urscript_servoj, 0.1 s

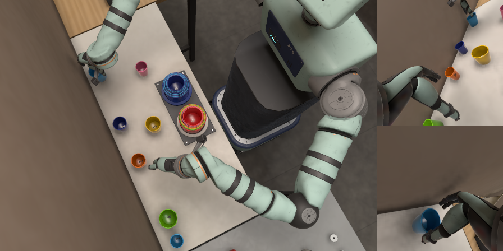R joints 101 48 -104 66 -133 85 -103, 677 -288 83, -1 0 -100, 59 -81 0, 73, tips 13 -4 104, 17 82 105, 3 82 105. L joints 70 58 -46 104 87 -83 53, 579 161 150, 2 3 -100, -88 47 0, 79, tips 13 7 104, 17 -85 105, 3 -85 106. Torso joints 199. Base. Camera 546 258 1050, -9 -20 -98, -90 44 -1
servoj([1.7593, 0.8320, -1.8133, 1.1507, -2.3231, 1.4768, -1.7954]) # right
rq_move(25) # right
set_thumb([0.013, -0.004, 0.104]) # right
set_index([0.017, 0.082, 0.105]) # right
set_middle([0.003, 0.082, 0.105]) # right
servoj([1.2206, 1.0153, -0.8016, 1.8075, 1.5239, -1.4556, 0.9166]) # left
rq_move(4) # left
set_thumb([0.013, 0.007, 0.104]) # left
set_index([0.017, -0.085, 0.105]) # left
set_middle([0.003, -0.085, 0.106]) # left
set_torso([0.199])
set_base([0.000, 0.000, 0.0000])

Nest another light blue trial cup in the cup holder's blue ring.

set_index([0.017, 0.082, 0.106]) # right
servoj([1.1697, 1.0532, -0.7595, 1.6876, 1.5548, -1.3765, 0.7336]) # left
set_thumb([0.013, 0.007, 0.105]) # left
set_index([0.018, -0.085, 0.105]) # left
set_middle([0.003, -0.085, 0.105]) # left
set_base([0.000, 0.000, 0.0002])
